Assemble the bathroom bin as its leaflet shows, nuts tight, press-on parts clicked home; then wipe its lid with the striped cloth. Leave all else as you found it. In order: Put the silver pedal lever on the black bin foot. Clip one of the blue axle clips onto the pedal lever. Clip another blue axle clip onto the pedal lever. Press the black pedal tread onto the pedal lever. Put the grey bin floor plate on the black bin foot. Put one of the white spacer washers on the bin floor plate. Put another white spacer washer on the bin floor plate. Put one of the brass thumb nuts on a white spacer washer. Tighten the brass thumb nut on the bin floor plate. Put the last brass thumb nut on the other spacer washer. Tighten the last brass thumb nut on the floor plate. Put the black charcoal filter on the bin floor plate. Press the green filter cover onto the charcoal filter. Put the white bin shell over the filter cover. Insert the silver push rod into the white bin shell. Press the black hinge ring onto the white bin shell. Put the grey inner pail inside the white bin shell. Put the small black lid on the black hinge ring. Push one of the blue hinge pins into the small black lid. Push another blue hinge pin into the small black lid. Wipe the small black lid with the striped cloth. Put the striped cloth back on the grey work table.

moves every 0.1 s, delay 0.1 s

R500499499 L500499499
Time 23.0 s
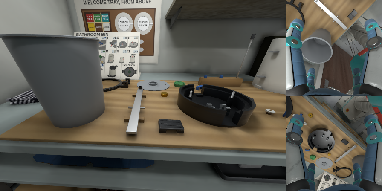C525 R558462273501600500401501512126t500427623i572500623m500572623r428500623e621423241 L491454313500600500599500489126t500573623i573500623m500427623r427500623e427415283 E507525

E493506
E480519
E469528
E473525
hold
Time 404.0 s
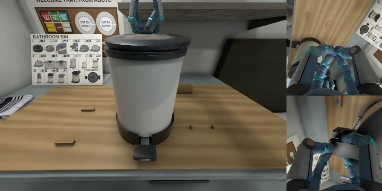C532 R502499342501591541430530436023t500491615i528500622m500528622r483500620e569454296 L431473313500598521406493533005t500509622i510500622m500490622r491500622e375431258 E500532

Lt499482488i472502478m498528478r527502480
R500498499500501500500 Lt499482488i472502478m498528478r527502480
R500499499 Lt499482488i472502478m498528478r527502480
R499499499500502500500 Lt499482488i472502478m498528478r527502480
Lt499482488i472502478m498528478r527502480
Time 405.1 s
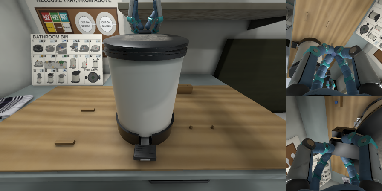C532 R501499342502591541428530438023t500491615i527500622m500528622r483500620e568454296 L431473313500598521406493533005t500509622i510500622m500490622r491500622e375431258 E500532

R500505498504500500500 Lt499482488i472502478m498528478r527502480
R500504498 Lt499482488i472502478m498528478r527502480
R500502499503500500500 Lt499482488i472502478m498528478r527502480
Rt500498501i473500487m500473487r502500500 Lt499482488i472502478m498528478r527502480
R501499499t500493504i482500493m500482493r492500505 Lt499482488i472502478m498528478r527502480
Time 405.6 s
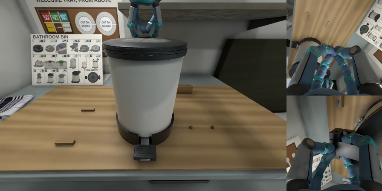C532 R501502341502589545428533439023t500491615i527500622m500527622r496500613e569455296 L431473313500598521406493533005t500509622i510500622m500490622r491500622e375431258 E500532

Rt500487506i492500498m500492498r484500508 Lt499482488i472502478m498528478r527502480
R500499499t500488505i494500498m500494498r484500507 Lt499482488i472502478m498528478r527502480
Rt500501499i481500492m500481492r501500499 Lt499482488i472502478m498528478r527502480
Rt500513492i470500484m500469484r517500489 Lt499482488i472502478m498528478r527502480
Rt500514492i470500484r519500488 Lt499482488i472502478m498528478r527502480
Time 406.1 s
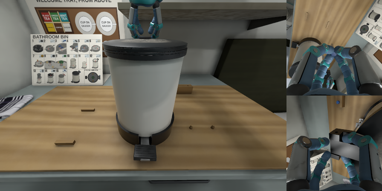C532 R501502341502589546428533439033t500482619i528500622m500528622r485500619e569455296 L431473313500598521406493533005t500509622i510500622m500490622r491500622e375431258 E500532

Rt500507496r511500493 Lt499482488i472502478m498528478r527502480
Rt500501501r502500500 Lt499482488i472502478m498528478r527502480
Rt500496503i477500490m500477490r494500505 Lt499482488i472502478m498528478r527502480
Rt500490505i487500495m500487495r487500507 Lt499482488i472502478m498528478r527502480
Rt500489505i490500497m500490497r485500507 Lt499482488i472502478m498528478r527502480
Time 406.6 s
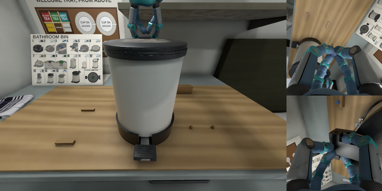C532 R501502341502589546428533439028t500486618i528500622m500528622r492500616e569455296 L431473313500598521406493533005t500509622i510500622m500490622r491500622e375431258 E500532

Rt500501500i478500491m500478491r500500499 Lt499482488i472502478m498528478r527502480
Rt500511494i470500484m500469484r514500491 Lt499482488i472502478m498528478r527502480
Lt499482488i472502478m498528478r527502480
Rr508500495 Lt499482488i472502478m498528478r527502480
Rt500501499r502500500 Lt499482488i472502478m498528478r527502480
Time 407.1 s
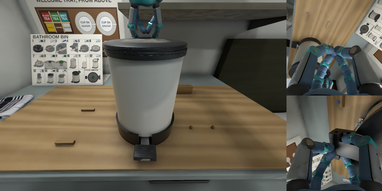C532 R501502341502589546428533439024t500490615i527500622m500528622r497500612e569455296 L431473313500598521406493533005t500509622i510500622m500490622r491500622e375431258 E500532

Rt500496503i478500491m500478491r494500505 Lt499482488i472502478m498528478r527502480
Rt500490505i488500496m500488496r486500508 Lt499482488i472502478m498528478r527502480
Rt500489505i492500497m500491497r484500507 Lt499482488i472502478m498528478r527502480
Rt500500499i479500491m500479491r500500499 Lt499482488i472502478m498528478r527502480
Rt500511494i470500484m500469484r515500490 Lt499482488i472502478m498528478r527502480
Lt499482488i472502478m498528478r527502480
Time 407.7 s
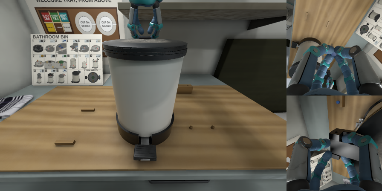C532 R501502341502589546428533439028t500486617i527500622m500528622r491500615e569455296 L431473313500598521406493533005t500509622i510500622m500490622r491500622e375431258 E500532

Rt500506497r509500495 Lt499482488i472502478m498528478r527502480
Rt500500501i473500487m500473487r499500502 Lt499482488i472502478m498528478r527502480
Rt500493504i482500493m500482493r490500506 Lt499482488i472502478m498528478r527502480
Rt500488506i492500498m500492498r483500509 Lt499482488i472502478m498528478r528502480
Rt500488505i494500498m500493498r484500507 Lt499482488i472502478m498528478r528502480
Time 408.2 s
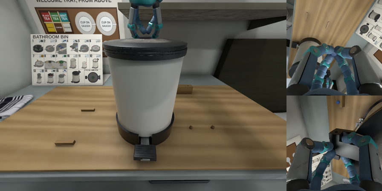C532 R501502341502589546428533439031t500484619i528500623m500528623r489500617e569455296 L431473313500598521406493533005t500509622i510500622m500490622r491500622e375431258 E500532

Rt500501499i481500492m500481492r501500499 Lt499482488i472502478m498528478r528502479
Rt500513492i470500484m500469484r517500489 Lt499482488i472502478m498528478r528502479
Rt500514492i470500484m500469484r519500488 Lt499482488i472502478m498528478r528502479
Rt500508496r511500494 Lt499482488i472502478m498528478r528502479
Rt500501500i471500485r502500500 Lt499482488i472502478m498528478r528502479
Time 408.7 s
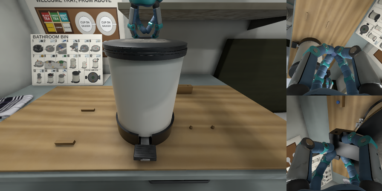C532 R501502341502589546428533439024t500491615i527500622m500528622r497500612e569455296 L431473313500598521406493533005t500509622i510500622m500490622r491500623e375431258 E500532

Rt500496503i478500490m500477490r494500504 Lt499482488i472502478m498528478r528502479
Rt500490505i487500496m500487495r487500507 Lt499482488i472502478m498528478r528502479
Rt500489505i490500497m500490497r485500507 Lt499482488i472502478m498528478r528502479
Rt500501500i478500491m500478491r499500500 Lt499482488i472502478m498528478r528502479
Rt500511494i470500484m500469484r514500491 Lt499482488i472502478m498528478r528502479
Lt499482488i472502478m498528478r528502479
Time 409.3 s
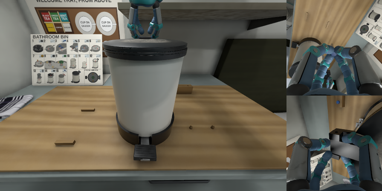C532 R501502341502589546428533439031t500484619i528500622m500528622r487500617e569455296 L431473313500598521406493533005t500509622i510500622m500490622r491500623e375431258 E500532

Rr509500495 Lt499482488i472502478m498528478r528502479
Rt500499501i473500487m500473487r499500502 Lt499482488i472502478m498528478r528502479
Rt500493504i482500493m500482493r491500506 Lt499482488i472502478m498528478r528502479
Rt500487506i492500498m500492498r483500509 Lt499482488i472502478m498528478r528502479
Rt500488505i494500498m500493498r484500507 Lt499482488i472502478m498528478r528502479
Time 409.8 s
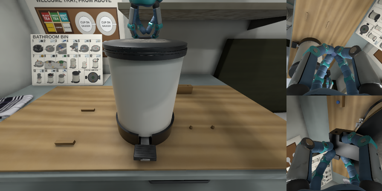C532 R501502341502589546428533439031t500484619i528500623m500528623r489500617e569455296 L431473313500598521406493533005t500509622i510500622m500490622r491500623e375431258 E500532

Rt500501499i481500492m500481492r501500499 Lt499482488i472502478m498528478r528502479
Rt500514492i470500484m500469484r517500488 Lt499482488i472502478m498528478r528502479
Ri470500484m500469484r519500488 Lt499482488i472502478m498528478r528502479
Rt500508496r511500494 Lt499482488i472502478m498528478r528502479
Rt500501500i471500485r502500500 Lt499482488i472502478m498528478r528502479
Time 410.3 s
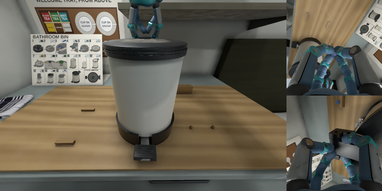C532 R501502341502589546428533439024t500491615i527500622m500528622r497500612e569455296 L431473313500598521406493533005t500509622i510500622m500490622r491500623e375431258 E500532

Rt500496503i478500490m500477490r494500504 Lt499482488i472502478m498528478r528502479
Rt500490505i487500496m500487495r487500507 Lt499482488i472502478m498528478r528502479
Rt500490504i489500496m500489496r486500507 Lt499482488i472502478m498528478r528502479
Rt500490504i494500498m500493498r485500506 Lt499482488i472502478m498528478r528502479
Rt500489503i499500500m500499500r485500505 Lt499482488i472502478m498528478r528502479
Rt500490503i502500501m500502501r487500504 Lt499482488i472502478m498528478r528502479
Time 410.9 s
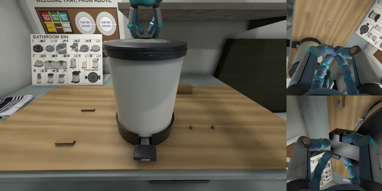C532 R501502341502589546428533439037t500478621i529500623m500529623r481500620e569455296 L431473313500598521406493533005t500509622i510500622m500490622r491500623e375431258 E500532

Rr491500502 Lt499482488i472502478m498528478r528502479
Li472502478m498528478r528502478
Li472502478m498528478r528502478
Li472502478m498528478r528502478
R500498498m500499499 Lt499482488i472502478m498528478r528502479
Ri499500499 Lt499482488i472502478m498528478r528502479
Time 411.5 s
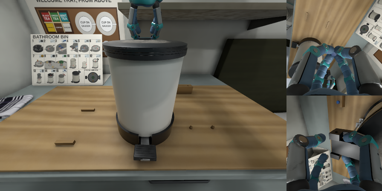C532 R501502341502589546428533439048t500470623i531500624m500531624r470500623e569455296 L431473313500598521406493533005t500509622i510500622m500490622r491500622e375431258 E500532

Rm500498499 Lt499482488i472502478m498528478r528502479
Li472502478m498528478r528502478
R500495499 Li472502478m498528478r528502478
R500488499 Li472502478m498528478r528502478
R500483499i498500500m500498500 Li472502478m498528478r528502478
R500482499 Lt499482488i472502478m498528479r528502479
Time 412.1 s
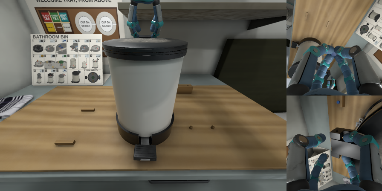C532 R501499341502589546428533439048t500470623i531500623m500531623r470500623e569453296 L431473313500598521406493533005t500509622i510500622m500490622r491500622e375431258 E500532

R500485499 Lt499482488i472502478m498528479r528502479
R500491499 Li472502478m498528478r528502478
Lt499482488i472502478m498528478r528502479
Lt499482488i472502478m498528478r528502479
Rm500498500 Lt499482488i472502478m498528478r528502479
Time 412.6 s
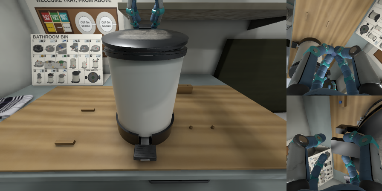C532 R501494341502589546428533439047t500470623i531500623m500531623r470500623e569451295 L431473313500598521406493533005t500509622i510500622m500490622r491500622e375431258 E500532

R500499499 Lt499482488i472502478m498528478r528502478
R500501499i497500499 Lt499482488i472502478m498528478r528502478
R500503499m500497499 Lt499482488i472502478m498528478r528502479
R500505500 Lt499482488i472502478m498528478r528502479
R501506500 Lt499482488i472502478m498528478r528502478
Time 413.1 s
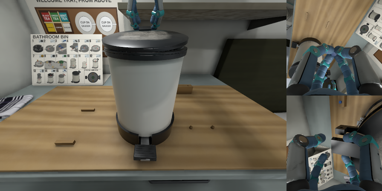C532 R501496341502589546428533439047t500470623i530500623m500530623r470500623e569452295 L431473313500598521406493533005t500509622i510500622m500490622r491500622e375431258 E500532

R501506500 Lt499482488i472502478m498528478r528502478
R500505499 Lt499482488i472502478m498528478r528502478
R500505499 Lt499482488i472502478m498528478r528502478
R500505499i498500500 Lt499482488i472502478m498528478r528502478
R500506500 Lt499482488i472502478m498528478r528502478
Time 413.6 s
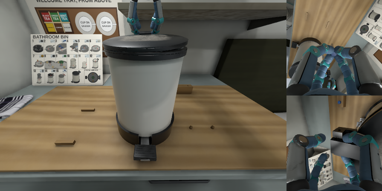C532 R501500342502589546428533439047t500470623i530500623m500530623r470500623e569454296 L431473313500598521406493533005t500509622i510500622m500490622r491500622e375431258 E500532

R500504500m500498500 Lt499482488i472502478m498528478r528502478
R500502499 Lt499482488i472502478m498528478r528502478
Lt499482488i472502478m498528478r528502478
R500499499 Lt499482488i472502478m498528478r528502478
Lt499482488i472502478m498528478r528502478
Rm500498499 Lt499482488i472502478m498528478r528502478
Lt499482488i472502478m498528478r528502478
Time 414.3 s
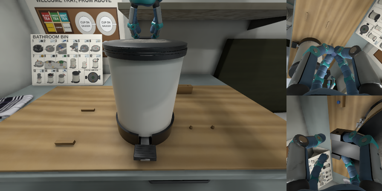C532 R501502342502589546428533439047t500470623i530500623m500530623r470500623e569455296 L431473313500598521406493533005t500509622i510500622m500490622r491500622e375431258 E500532

Lt499482488i472502478m498528478r528502478
Ri497500499 Lt499482488i472502478m498528478r528502478
Lt499482488i472502478m498528478r528502478
R500498498 Lt499482488i472502478m498528478r528502478
Lt499482488i472502478m498528478r528502478
Lt499482488i472502478m498528478r528502478
Rt500496500i502500500m500503500r496500500 Lt499482488i472502478m498528478r528503478
Rm500504500 Lt499482488i472502478m498528478r528503478
Ri503500500m500504500 Lt499482488i472502478m498528478r528503478
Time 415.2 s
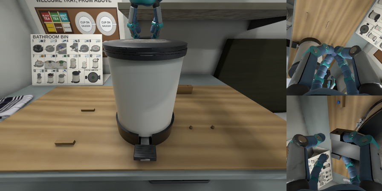C532 R501501342502589546428533439052t500467623i532500623m500532623r467500623e569455296 L431473313500598521406493533005t500509622i510500622m500490622r491500622e375431258 E500532

Lt499482488i472502478m498528478r528503478
Ri502500500m500501500 Lt499482488i472502478m498528478r528503478
Lt499482488i472502478m498528478r528503478
Lt499482488i472502478m498528478r528503478
Lt499482488i472502478m498528478r528503478
Lt499482488i472502478m498528478r528503478
Lt499482488i472502478m498528478r528503478
Lt499482488i472502478m498528478r528503478
Lt499482488i472502478m498528478r528503478
Lt499482488i472502478m498528478r528503478
Lt499482488i472502478m498528478r528503478
R500497499 Lt499482488i472503478m498528478r528503478
R500496499 Lt499482488i472503478m498528478r528503478
R500492500 Lt499482488i472503478m498528478r528503478
R500486500 Lt499482488i472503478m498528478r528503478
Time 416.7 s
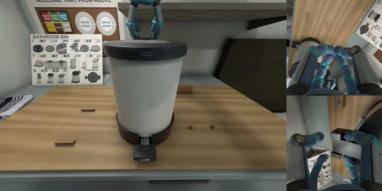C532 R501501342502589546428533439055t500466623i534500623m500534623r466500623e569455296 L431473313500598521406493533005t500509622i510500622m500490622r491500622e375431258 E500532

R500483500 Lt499482488i472503478m498528478r528503478
R500484499 Lt499482488i472503478m498528478r528503478
R500488499 Lt499482488i472503478m498528478r528503478
R500494499 Lt499482488i472503478m498528478r528503478
Lt499482488i472503478m498528478r528503478
